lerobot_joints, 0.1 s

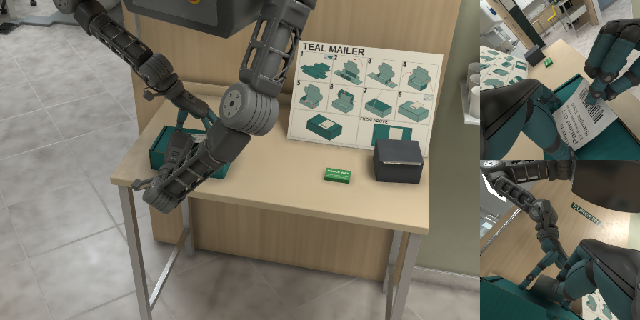R joints -39 5 -65 50 26 97 -37, -31 45 905, 84 33 -42, 43 7 90, 0, tips 15 41 124, 17 50 125, 6 45 63, -10 43 56. L joints 3 53 -97 125 152 39 -139, 40 62 880, 0 -2 -100, -36 93 -2, 96, tips 15 9 124, 21 -102 125, 4 -101 125, -13 -103 122. Torso joints 557. Base. Camera -1040 -827 1807, 67 46 -59, 56 -83 -1
{"right_j1.pos": -38.6, "right_j2.pos": 4.7, "right_j3.pos": -64.5, "right_j4.pos": 50.4, "right_j5.pos": 25.9, "right_j6.pos": 96.7, "right_j7.pos": -37.1, "right_grip.pos": 0, "right_thumb_x.pos": 15.0, "right_thumb_y.pos": 41.3, "right_thumb_z.pos": 123.7, "right_index_x.pos": 16.8, "right_index_y.pos": 50.2, "right_index_z.pos": 125.2, "right_middle_x.pos": 6.2, "right_middle_y.pos": 44.6, "right_middle_z.pos": 62.5, "right_ring_x.pos": -10.0, "right_ring_y.pos": 42.6, "right_ring_z.pos": 56.0, "left_j1.pos": 3.0, "left_j2.pos": 53.5, "left_j3.pos": -97.2, "left_j4.pos": 125.1, "left_j5.pos": 151.9, "left_j6.pos": 39.1, "left_j7.pos": -138.7, "left_grip.pos": 100, "left_thumb_x.pos": 15.0, "left_thumb_y.pos": 9.1, "left_thumb_z.pos": 124.0, "left_index_x.pos": 21.5, "left_index_y.pos": -102.0, "left_index_z.pos": 125.5, "left_middle_x.pos": 3.5, "left_middle_y.pos": -101.2, "left_middle_z.pos": 125.1, "left_ring_x.pos": -12.9, "left_ring_y.pos": -102.6, "left_ring_z.pos": 121.7, "t1.pos": 557.0, "forward.pos": 0.0, "left.pos": 0.0, "turn_left.pos": 0.0}

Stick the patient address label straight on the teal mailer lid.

{"right_j1.pos": -39.2, "right_j2.pos": 5.8, "right_j3.pos": -64.5, "right_j4.pos": 53.3, "right_j5.pos": 25.8, "right_j6.pos": 95.1, "right_j7.pos": -37.8, "right_grip.pos": 0, "right_thumb_x.pos": 19.1, "right_thumb_y.pos": 67.2, "right_thumb_z.pos": 111.4, "right_index_x.pos": 22.6, "right_index_y.pos": 24.1, "right_index_z.pos": 111.5, "right_middle_x.pos": 6.2, "right_middle_y.pos": 44.7, "right_middle_z.pos": 62.4, "right_ring_x.pos": -9.9, "right_ring_y.pos": 42.6, "right_ring_z.pos": 55.9, "left_j1.pos": 3.3, "left_j2.pos": 53.1, "left_j3.pos": -97.4, "left_j4.pos": 124.6, "left_j5.pos": 152.9, "left_j6.pos": 39.6, "left_j7.pos": -139.3, "left_grip.pos": 100, "left_thumb_x.pos": 14.9, "left_thumb_y.pos": 9.1, "left_thumb_z.pos": 124.3, "left_index_x.pos": 21.4, "left_index_y.pos": -101.4, "left_index_z.pos": 125.5, "left_middle_x.pos": 3.6, "left_middle_y.pos": -102.5, "left_middle_z.pos": 125.8, "left_ring_x.pos": -12.8, "left_ring_y.pos": -102.0, "left_ring_z.pos": 121.6, "t1.pos": 556.6, "forward.pos": -0.1, "left.pos": 0.2, "turn_left.pos": 0.0}
